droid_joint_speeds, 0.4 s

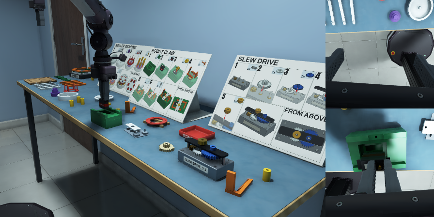R joints 100 51 -126 101 -61 0 -53, 457 -274 111, 0 0 -100, 21 -98 0, 13. L joints 9 128 2 125 -75 37 128, 348 375 383, 0 0 -100, 0 -100 0, 110. Torso joints 810. Base. Camera 115 -1288 375, 49 82 -29, 86 -51 0

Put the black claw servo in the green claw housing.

[-0.13, -0.28, -0.01, -0.27, -0.07, 0.10, 0.01, 1.00, -0.01, 0.00, 0.00, -0.01, 0.00, 0.00, 0.00, 0.00, 0.000, 0.000, 0.000, 0.000]
